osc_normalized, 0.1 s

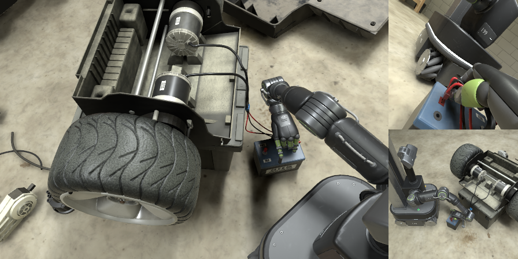R 365 -175 131, -37 9 -92, -79 49 37, 0, tips 17 54 110, 19 67 113, 6 50 62, -12 48 56, -37 112 79. Camera 172 295 1119, 42 -23 -88, -63 -77 -10

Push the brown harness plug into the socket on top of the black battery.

[0.000, 0.000, 0.000, 0.000, 0.000, 0.000, 1.00, 0.000, 0.000, 0.000, 0.000, 0.000, 0.000, 0.000, 0.000, 0.000, 0.000, 0.000, 0.000, 0.000, 0.000, 0.000]
